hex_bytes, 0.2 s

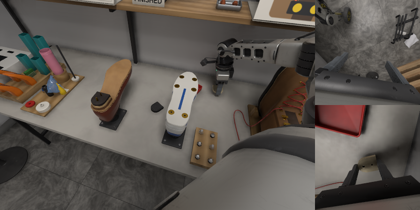R 304 493 517, 14 99 -4, 25 0 97, 53. L -542 387 -222, 0 100 0, -85 0 -52, 110. Base. Head -32 50. Camera 1304, 0 77 64, 100 0 0

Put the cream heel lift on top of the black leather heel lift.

7FD80678F8008008009AB800800800800800800000800800800800800
